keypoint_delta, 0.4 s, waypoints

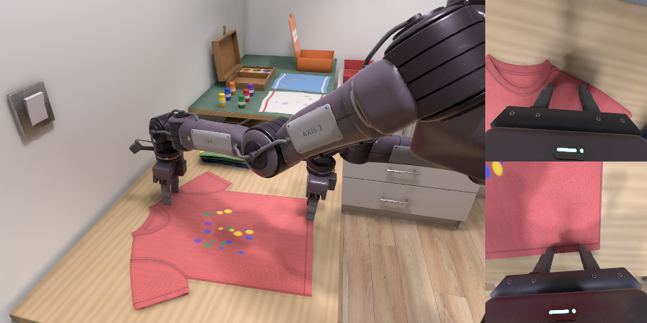R 171 571 725, -8 100 2, 20 0 98, 50. L -210 573 797, -6 100 0, 19 1 98, 50. Base. Camera 595, -1 51 86, 100 1 0

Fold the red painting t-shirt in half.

R500505500500500500500500500 L500506500
